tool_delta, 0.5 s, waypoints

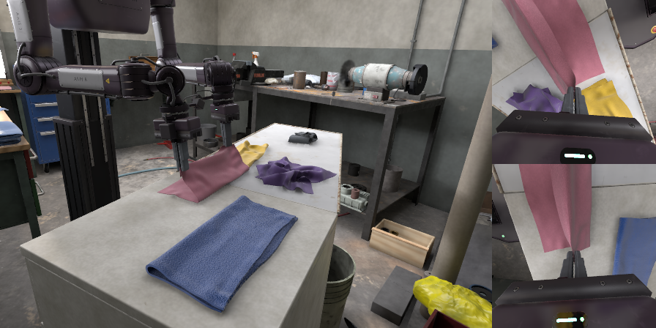R -148 273 723, 12 99 -6, 88 -13 -46, 3. L -47 267 930, 12 99 -6, -47 11 87, 2. Base. Camera 1160, 1 34 94, 100 -4 0

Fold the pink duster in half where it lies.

R500465526509499500501 L519531528493505502501 B500500500
